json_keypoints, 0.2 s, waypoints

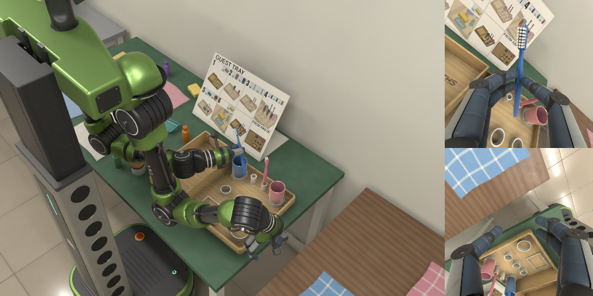R 195 -590 182, 0 0 -100, -91 42 0, 54, tips 0 -36 146, 12 35 146, -12 35 146. L 423 -253 199, 89 10 -44, 33 -81 49, 5, tips 0 12 145, 12 -10 146, -12 -11 146. Base. Camera -362 -972 1312, 49 49 -72, 72 -70 0
{"right": {"points": [194.6, -589.6, 301.9, 228.3, -605.7, 182.0, 161.2, -574.6, 181.8], "thumb": [0.0, -36.2, 145.5], "index": [11.5, 34.7, 146.3], "middle": [-11.5, 34.9, 146.4]}, "left": {"points": [315.8, -265.0, 251.9, 427.0, -263.3, 205.0, 418.7, -243.1, 192.8], "thumb": [0.0, 11.7, 145.1], "index": [11.5, -10.3, 146.2], "middle": [-11.5, -10.6, 146.3]}, "base": [0.0, 0.0, 0.000]}

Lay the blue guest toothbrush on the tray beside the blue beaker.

{"right": {"points": [194.8, -589.7, 301.7, 228.6, -605.9, 181.8, 161.5, -574.7, 181.6], "thumb": [0.0, -36.1, 145.6], "index": [11.5, 35.0, 146.4], "middle": [-11.5, 35.2, 146.4]}, "left": {"points": [312.2, -286.7, 238.1, 426.1, -286.4, 199.0, 421.4, -269.0, 190.5], "thumb": [0.0, 7.4, 143.6], "index": [11.5, -6.8, 145.3], "middle": [-11.5, -6.6, 144.8]}, "base": [-0.1, 0.1, 0.000]}
